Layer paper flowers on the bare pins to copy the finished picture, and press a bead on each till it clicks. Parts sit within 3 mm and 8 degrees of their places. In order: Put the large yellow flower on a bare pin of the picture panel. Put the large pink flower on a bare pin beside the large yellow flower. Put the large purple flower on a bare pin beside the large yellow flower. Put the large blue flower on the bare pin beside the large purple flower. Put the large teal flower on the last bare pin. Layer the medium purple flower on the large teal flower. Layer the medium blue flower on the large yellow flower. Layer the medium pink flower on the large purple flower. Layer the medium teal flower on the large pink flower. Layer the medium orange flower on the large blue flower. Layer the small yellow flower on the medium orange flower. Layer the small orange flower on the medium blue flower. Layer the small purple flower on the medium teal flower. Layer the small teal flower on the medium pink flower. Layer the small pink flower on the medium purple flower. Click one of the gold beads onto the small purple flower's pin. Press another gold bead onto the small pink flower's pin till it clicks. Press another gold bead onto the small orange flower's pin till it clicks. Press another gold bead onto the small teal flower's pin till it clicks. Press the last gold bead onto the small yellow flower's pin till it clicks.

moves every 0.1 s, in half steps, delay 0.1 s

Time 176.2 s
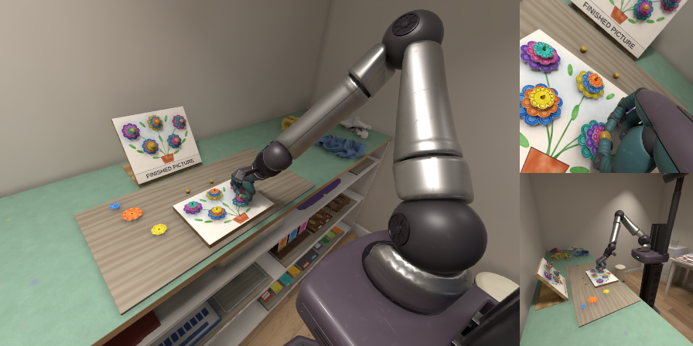C534 R494627399500600500431499573002t518534606i518557608m507545562r490543556l478542551e570507378

Ri505478485
R501514498
R501504498
R501496498
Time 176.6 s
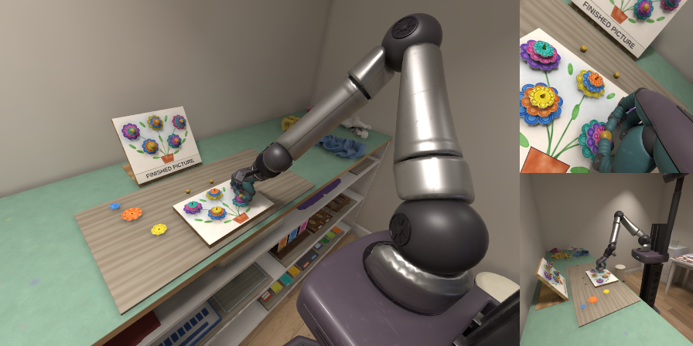C534 R494627399499600500431499573002t518534606i519557607m507545562r490543556l478542551e570507379

R501492498
R503492499
hold
Rt502524484i505479484
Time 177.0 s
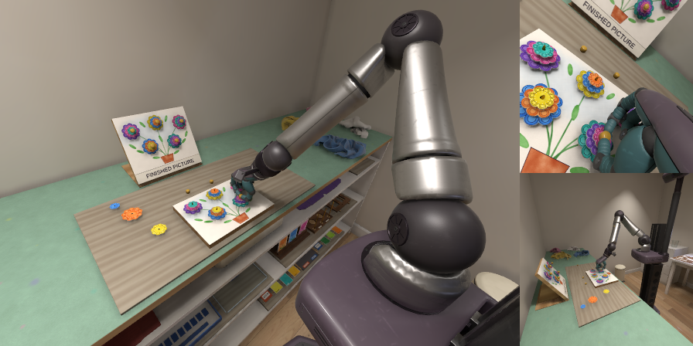C534 R494627399500600500431500573002t518534607i518556609m507545562r490543556l478542551e570506377

hold
hold
R501498498t501513493i502488493
Rt500499500i500499500
Rt500498500i499502500
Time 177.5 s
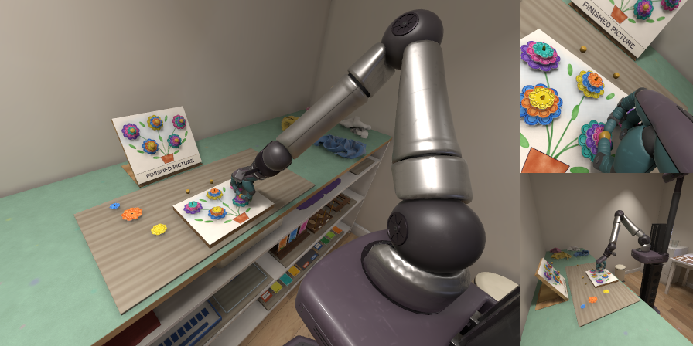C534 R494627399500600500431500573002t518534607i519557609m507545562r490543556l478542551e570506377

R501498498t500495500i499504499
R503486499t500492499i499511499m500499503r500499502l500499501
R502474501t499492500i499510499m500499506r500499504l501498505
R495470507500506500500t499498499i499506499l500499503
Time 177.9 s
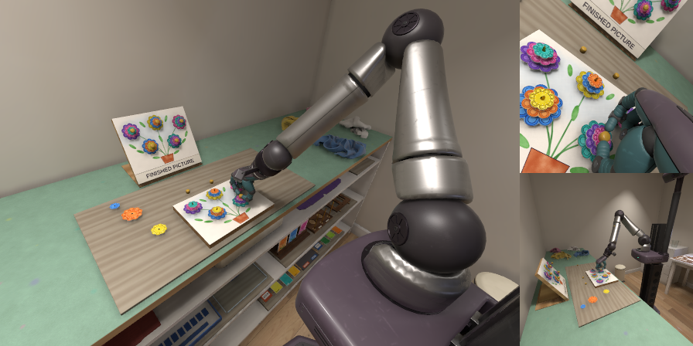C534 R494625399500600500431500573012t518527607i518564609m507544564r490542557l478541552e570504376

R485474513500512500500i500500499m500500506r500499506l501498504
R469484530500522500500m500500506l501498503e455490489
R458492543500530500500t500501500i500499500r500499505e442502499
R448498554500538500500r500500502l500500502
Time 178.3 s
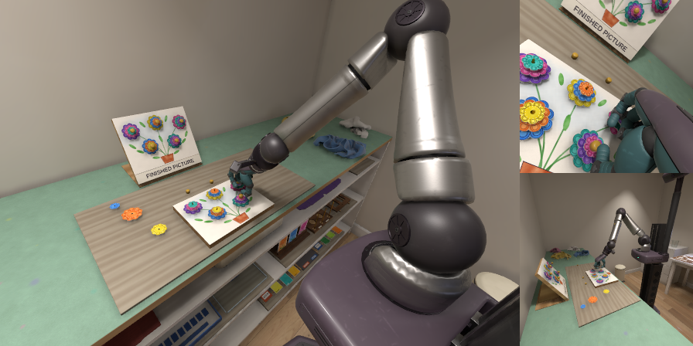C534 R491622401500600500436500577013t517527606i517567608m507544571r490541563l479539557e567501373

R444500559500542500500m499500501r500500502
R441498560500544500500l500500501
R441498560500544500500l500500501
R441498560502544501500m500500501
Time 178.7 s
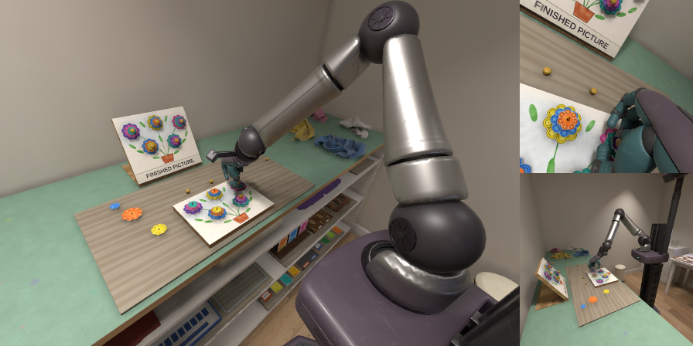C534 R480621413500600499459501591013t517527606i517567608m506544574r490540566l479539559e553506376

R444498559502542501500
R445498557502542501500e443550521
R449500552500538500500
R460506542500532500500
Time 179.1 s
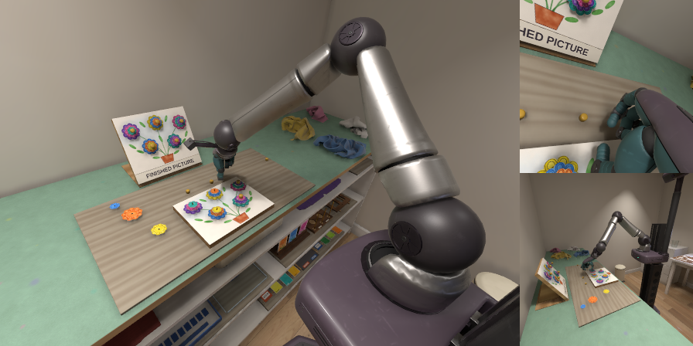C534 R470621423499600500484500599013t517527606i517567608m506544574r490540566l479539559e543514379

R472512529501522498500
R487518516
R495522507
R501520503502502501500
